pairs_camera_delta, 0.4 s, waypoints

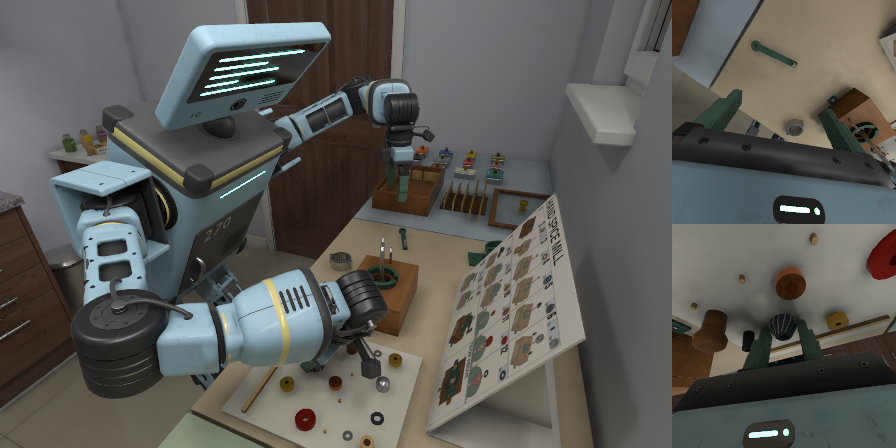R -40 251 700, -36 65 67, -59 40 -70, 36. L 161 -95 998, 2 88 47, 10 47 -88, 110. Base. Camera 577, -3 -88 -48

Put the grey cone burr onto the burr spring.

R: position x=+76 y=-127 z=+8 rotation rx=+0.2 ry=+7.0 rz=+3.9 grip=-11
